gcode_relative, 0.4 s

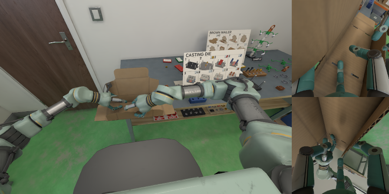R 452 17 82, 33 62 -72, -94 31 -16, 59, tips 0 -35 146, 36 23 147, -30 18 147. L 543 81 40, 19 -78 -59, -53 -59 60, 52, tips 0 34 147, 30 -17 147, -29 -17 147. Base. Head -8 48. Camera 98 -12 561, 66 -9 -74, -14 -99 0

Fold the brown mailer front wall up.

T1 G91 G1 X30.0 Y-17.2 Z-15.6 A-0.8 B4.2 C-12.7 S48.1
T1 M100 (index) -3.0 -3.6 -1.1
T2 G91 G1 X0.0 Y0.3 Z0.0 A0.0 B0.0 C0.0 S77.8
T2 M100 (middle) -0.7 -1.4 -0.2
